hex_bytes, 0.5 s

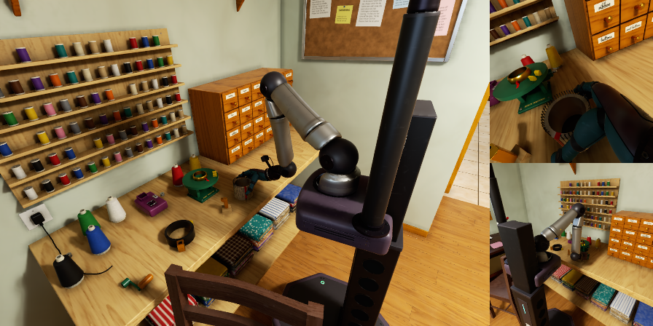R -56 658 955, -77 60 -24, -30 0 95, 96, tips 15 -20 119, 21 113 120, 4 113 121, -13 114 117, -28 112 97. Base. Camera 708, -3 49 87, 100 7 0

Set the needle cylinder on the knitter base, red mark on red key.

80080080080080080012D8028B284A80171284180072A834801748837803750870800800800
